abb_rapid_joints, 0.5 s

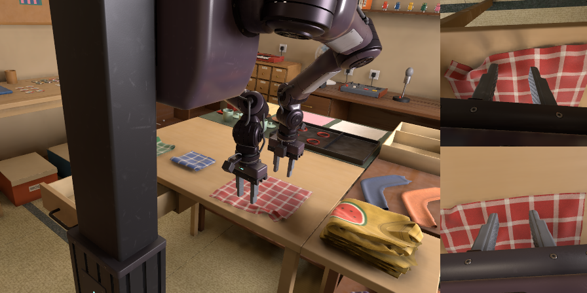R joints 78 5 -124 62 -49 -1 -27, 537 -43 832, 12 2 -99, -1 -100 -2, 41. L joints 56 9 -104 90 -67 -40 -21, 320 -34 826, 12 -2 -99, 14 99 0, 41. Torso joints 858. Base. Camera -403 -441 1332, 75 54 -39, 60 -80 6
T_ROB_R: MoveAbsJ [78.0,5.0,-124.4,61.7,-48.6,-0.7,-27.4], vmax, fine, tool0;
T_ROB_R: g_MoveTo 41.0;
T_ROB_L: MoveAbsJ [56.2,9.1,-103.7,90.2,-67.1,-40.2,-20.7], vmax, fine, tool0;
T_ROB_L: g_MoveTo 41.4;
Set_torso [857.9];
Set_base [0.0,0.0,0.0];

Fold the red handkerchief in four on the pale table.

T_ROB_R: MoveAbsJ [76.5,1.1,-124.7,57.2,-50.0,-0.1,-27.1], vmax, fine, tool0;
T_ROB_L: MoveAbsJ [54.7,9.9,-102.2,90.4,-68.9,-41.8,-13.5], vmax, fine, tool0;
